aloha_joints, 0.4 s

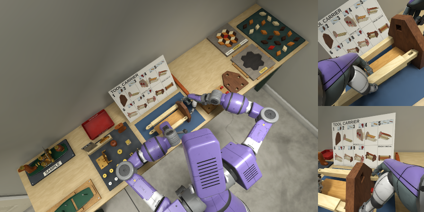R joints 72 80 -48 112 93 -40 40, 504 -245 102, -2 64 -77, 100 -3 -5, 62, tips 15 -5 124, 16 100 125, 6 44 74, -10 40 66. L joints 114 19 -89 117 52 -89 94, 453 -64 87, -8 -7 -99, -99 10 7, 18, tips 17 -32 125, 23 -66 124, 4 -64 124, -10 -40 66. Torso joints 388. Base. Camera 178 108 1349, 33 -16 -93, -61 -79 -8
[1.997, 0.325, -1.551, 2.039, 0.911, -1.557, 1.640, 0.19, 0.017, -0.032, 0.125, 0.023, -0.066, 0.124, 0.004, -0.064, 0.124, -0.010, -0.040, 0.066, 1.249, 1.390, -0.832, 1.961, 1.625, -0.694, 0.704, 0.64, 0.015, -0.005, 0.124, 0.016, 0.100, 0.125, 0.006, 0.044, 0.074, -0.010, 0.040, 0.066, 0.388, 0.000, 0.000, 0.000]

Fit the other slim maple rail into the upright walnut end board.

[1.996, 0.306, -1.551, 2.023, 0.910, -1.559, 1.641, 0.03, 0.019, -0.060, 0.114, 0.022, -0.052, 0.120, 0.004, -0.052, 0.118, -0.010, -0.040, 0.066, 1.249, 1.384, -0.834, 1.956, 1.630, -0.704, 0.700, 0.63, 0.015, -0.005, 0.124, 0.014, 0.097, 0.126, 0.006, 0.044, 0.074, -0.010, 0.040, 0.066, 0.388, 0.000, 0.000, 0.000]
